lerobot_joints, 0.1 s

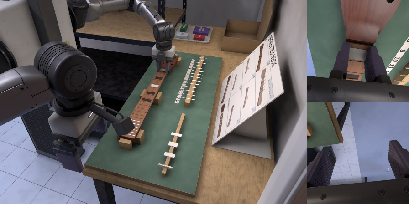R joints 117 68 -101 129 -74 94 -119, 380 -301 274, 0 0 -100, 0 -100 0, 94. L joints 65 77 -80 128 77 -82 -39, 368 360 76, 0 0 -100, 100 -1 0, 28. Torso joints 336. Base. Camera 606 -572 638, -23 75 -62, 96 29 -1
{"right_j1.pos": 116.6, "right_j2.pos": 67.6, "right_j3.pos": -101.4, "right_j4.pos": 128.8, "right_j5.pos": -73.9, "right_j6.pos": 94.1, "right_j7.pos": -119.2, "right_grip.pos": 100, "left_j1.pos": 65.2, "left_j2.pos": 77.4, "left_j3.pos": -80.3, "left_j4.pos": 128.4, "left_j5.pos": 76.9, "left_j6.pos": -81.8, "left_j7.pos": -39.0, "left_grip.pos": 29, "t1.pos": 335.9, "forward.pos": 0.0, "left.pos": 0.0, "turn_left.pos": 0.0}

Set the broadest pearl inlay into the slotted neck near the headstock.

{"right_j1.pos": 116.6, "right_j2.pos": 67.5, "right_j3.pos": -101.4, "right_j4.pos": 128.8, "right_j5.pos": -73.8, "right_j6.pos": 94.1, "right_j7.pos": -119.2, "right_grip.pos": 100, "left_j1.pos": 65.1, "left_j2.pos": 77.4, "left_j3.pos": -80.4, "left_j4.pos": 128.2, "left_j5.pos": 76.8, "left_j6.pos": -81.8, "left_j7.pos": -39.2, "left_grip.pos": 45, "t1.pos": 335.8, "forward.pos": 0.0, "left.pos": -0.2, "turn_left.pos": 0.0}
